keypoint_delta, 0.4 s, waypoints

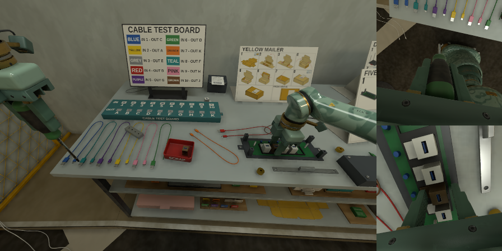R 344 442 354, 1 100 0, -4 0 -100, 39. L -307 203 225, 0 100 0, 100 0 -7, 29. Base. Camera 474, 0 68 74, 100 0 0

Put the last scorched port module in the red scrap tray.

R500498500498501462502501539 L500500500490499500510499499 B500500500
